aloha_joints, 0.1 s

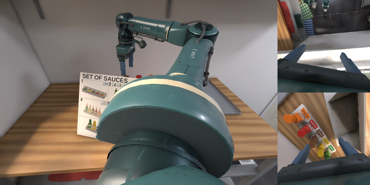R joints 57 112 -54 88 -78 94 164, 251 -642 1113, 1 -1 -100, 6 100 -1, 90. L joints 136 35 -114 86 126 -97 46, 459 189 1254, 0 0 -100, 0 100 0, 110. Torso joints 453. Base. Head -76 36. Camera 51 -85 1396, 20 -78 -59, -97 -25 0
[2.366, 0.606, -1.985, 1.504, 2.197, -1.698, 0.801, 1.00, 0.991, 1.951, -0.948, 1.539, -1.370, 1.636, 2.863, 0.82, 0.453, 0.000, 0.000, 0.000, -1.322, 0.633]

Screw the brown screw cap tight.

done
